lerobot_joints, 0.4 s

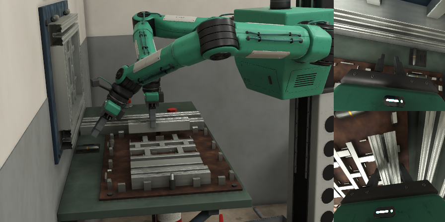R joints 98 45 -115 120 86 -71 93, 483 -189 62, 0 0 -100, -31 -95 0, 56. L joints 99 9 -117 81 -113 48 -110, 737 -53 101, 56 -18 -81, -31 -95 0, 28. Torso joints 609. Base. Camera 1104 1435 563, -37 -89 -26, -92 40 -4
{"right_j1.pos": 98.2, "right_j2.pos": 44.7, "right_j3.pos": -114.6, "right_j4.pos": 119.7, "right_j5.pos": 85.5, "right_j6.pos": -70.8, "right_j7.pos": 92.5, "right_grip.pos": 50, "left_j1.pos": 99.2, "left_j2.pos": 8.6, "left_j3.pos": -117.2, "left_j4.pos": 80.8, "left_j5.pos": -113.0, "left_j6.pos": 47.6, "left_j7.pos": -110.0, "left_grip.pos": 25, "t1.pos": 609.4, "forward.pos": 0.0, "left.pos": 0.0, "turn_left.pos": 0.0}

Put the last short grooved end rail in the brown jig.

{"right_j1.pos": 98.0, "right_j2.pos": 44.7, "right_j3.pos": -114.6, "right_j4.pos": 119.5, "right_j5.pos": 85.5, "right_j6.pos": -70.6, "right_j7.pos": 92.3, "right_grip.pos": 41, "left_j1.pos": 99.1, "left_j2.pos": 8.6, "left_j3.pos": -117.3, "left_j4.pos": 80.8, "left_j5.pos": -113.1, "left_j6.pos": 47.6, "left_j7.pos": -109.8, "left_grip.pos": 25, "t1.pos": 609.9, "forward.pos": 0.2, "left.pos": 0.0, "turn_left.pos": 0.0}
